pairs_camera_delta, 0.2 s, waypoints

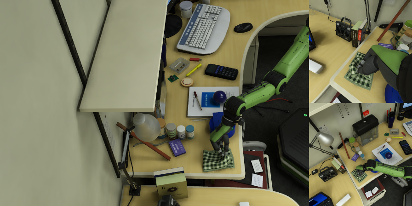R 303 219 1647, 32 87 37, -95 30 12, 0, tips 15 40 125, 16 53 126, 6 44 68, -10 41 60. Camera 1452, -12 -66 -74

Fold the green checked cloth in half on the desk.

position x=+2 y=+8 z=-5 rotation rx=-1.3 ry=+1.0 rz=+0.6 grip=+1 thumb thumb_x=+1 thumb_y=+7 thumb_z=-2 index index_x=+1 index_y=-9 index_z=-3 middle middle_x=+0 middle_y=+0 middle_z=+0 ring ring_x=+0 ring_y=+0 ring_z=+0
